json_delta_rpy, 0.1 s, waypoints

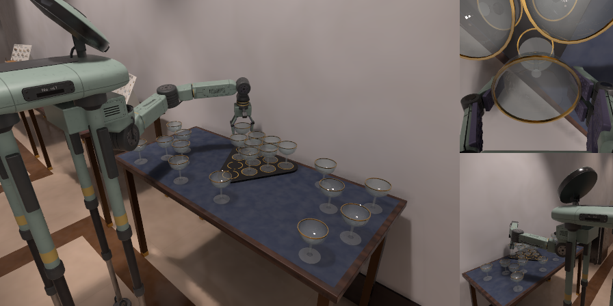R 870 -52 125, 11 13 -99, -76 65 0, 86. Base. Camera -243 -1039 714, 64 63 -44, 69 -73 -3

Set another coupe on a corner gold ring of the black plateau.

{"arm": {"position": {"x": -1.6, "y": -2.2, "z": -10.0}, "rotation": {"roll": 0.2, "pitch": -0.3, "yaw": 0.2}, "grip": 0.64}}
